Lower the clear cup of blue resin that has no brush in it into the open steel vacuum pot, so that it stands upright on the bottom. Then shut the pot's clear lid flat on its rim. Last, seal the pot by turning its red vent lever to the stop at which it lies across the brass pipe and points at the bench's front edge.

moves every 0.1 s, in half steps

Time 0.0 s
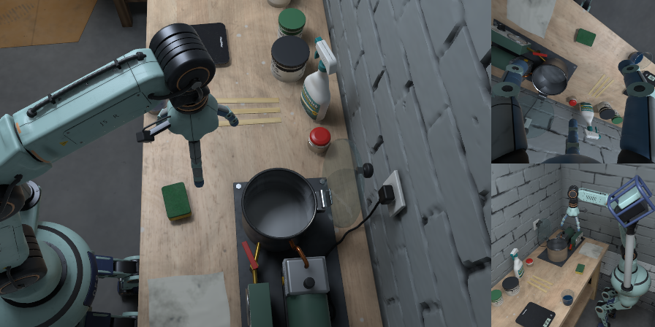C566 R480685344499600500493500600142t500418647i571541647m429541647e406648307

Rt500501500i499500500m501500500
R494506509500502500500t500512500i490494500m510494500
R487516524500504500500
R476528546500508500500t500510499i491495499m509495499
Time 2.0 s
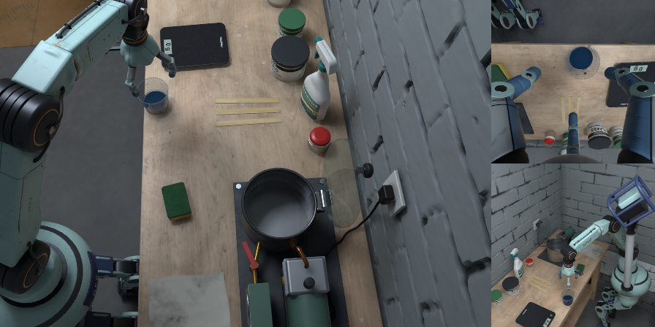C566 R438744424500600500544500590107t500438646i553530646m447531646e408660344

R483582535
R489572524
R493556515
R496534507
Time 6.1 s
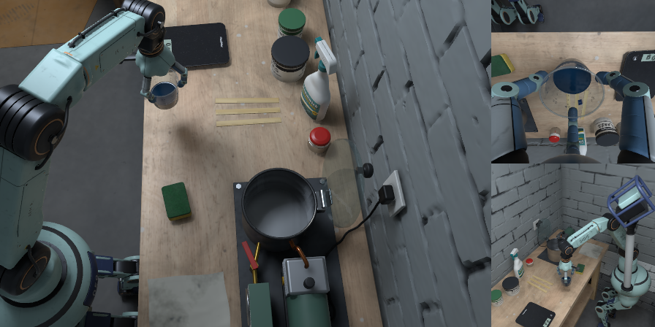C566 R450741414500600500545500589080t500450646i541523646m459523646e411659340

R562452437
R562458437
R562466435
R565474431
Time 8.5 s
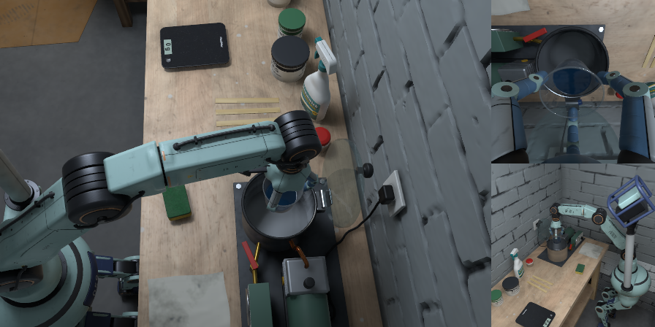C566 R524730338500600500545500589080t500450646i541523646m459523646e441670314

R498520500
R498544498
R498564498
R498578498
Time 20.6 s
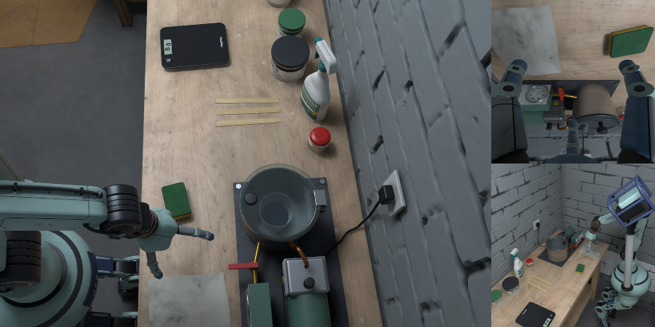C566 R463746311526597502543487589142t500417647i571541647m429541646e372643296

hold
hold
hold
hold
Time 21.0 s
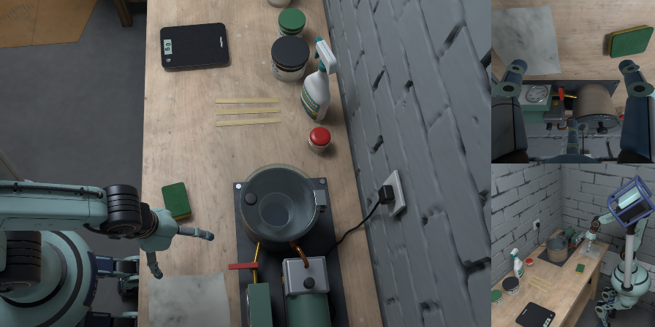C566 R463746311526597502543487589142t500417647i571541647m429541646e372643296

hold
hold
hold
hold
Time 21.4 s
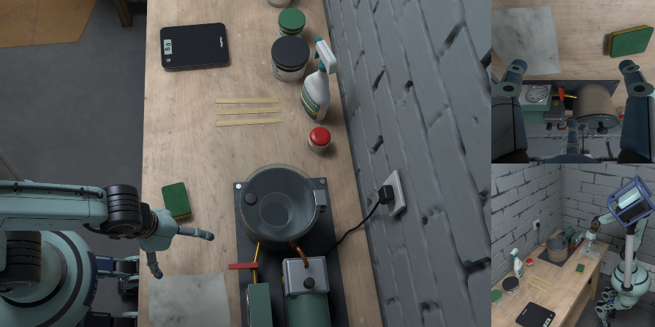C566 R463746311526597502543487589142t500417647i571541647m429541646e372643296

done
